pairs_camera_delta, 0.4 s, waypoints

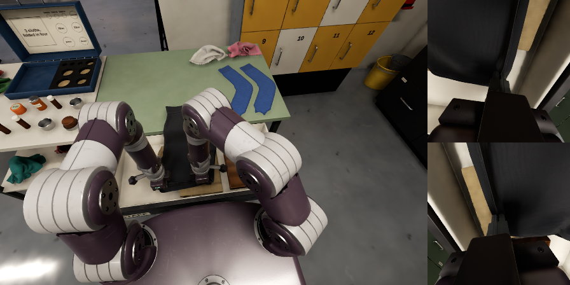R -50 165 851, 0 53 85, -14 -84 52, 3. L -219 185 839, 0 52 86, 15 85 -51, 4. Base. Head -8 58. Camera 867, 0 -53 -85

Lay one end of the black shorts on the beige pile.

R: position x=+1 y=-2 z=-9 rotation rx=+0.0 ry=+0.1 rz=+0.0 grip=+30 | L: position x=+0 y=-2 z=-10 rotation rx=-0.1 ry=+0.0 rz=+0.0 grip=+28 | base forward=+0 left=+0 turn_left=+0.0
